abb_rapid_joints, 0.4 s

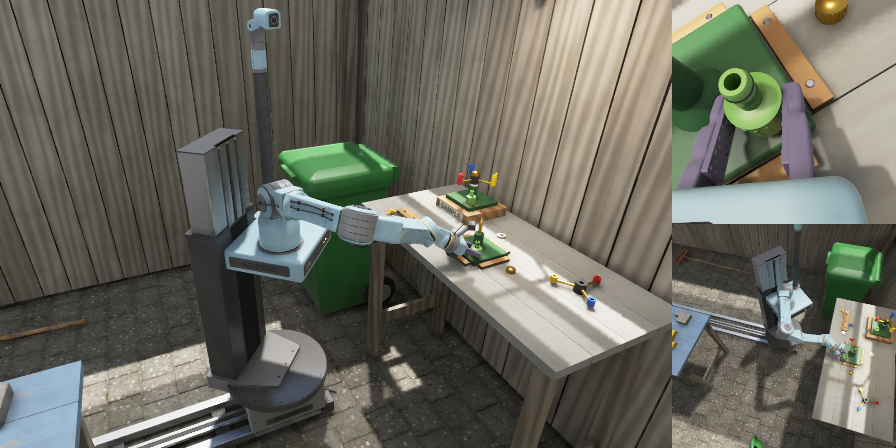R joints 38 79 68 105 30 -48 111, 732 85 43, 86 27 -43, 30 -95 0, 34. Torso joints 526. Base. Camera 655 -1248 832, -26 84 -48, 96 30 0
MoveAbsJ [37.7,78.6,67.8,104.7,30.2,-48.3,111.3], vmax, fine, tool0;
g_MoveTo 33.8;
Set_torso [525.8];
Set_base [0.0,0.0,0.0];

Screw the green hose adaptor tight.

MoveAbsJ [32.0,79.6,69.0,105.9,44.7,-76.8,126.4], vmax, fine, tool0;
g_MoveTo 1.4;
Set_base [-0.1,-0.1,0.0];
